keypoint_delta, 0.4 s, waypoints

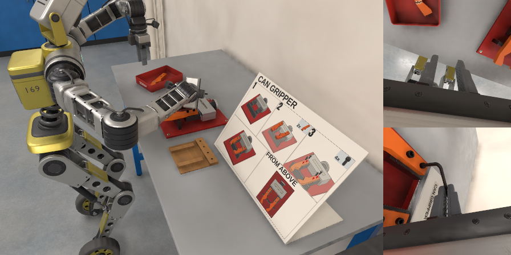R 20 553 968, 21 49 85, 12 -87 47, 4. L -210 471 1102, 0 100 0, 51 0 -86, 34. Base. Camera 657, 0 60 80, 100 0 0

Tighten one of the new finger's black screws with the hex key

R492503499515495498516503493 B500500500
